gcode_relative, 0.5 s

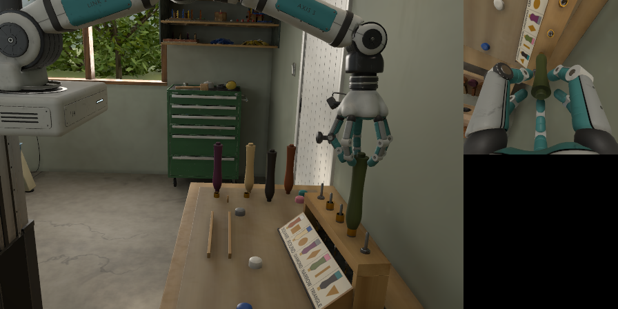R 791 -35 1176, 4 -10 -99, 89 -46 8, 52, tips 0 -35 146, 30 -10 145, 19 27 145, -20 27 145, -32 -10 145. Base. Camera 494 -889 1418, 1 96 -27, 100 -1 3

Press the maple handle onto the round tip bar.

G91 G1 X-13.2 Y37.9 Z45.2 A-0.1 B-0.1 C4.3 S57.5
M100 (index) 1.2 -1.1 0.8
M100 (middle) -0.3 -0.7 1.1
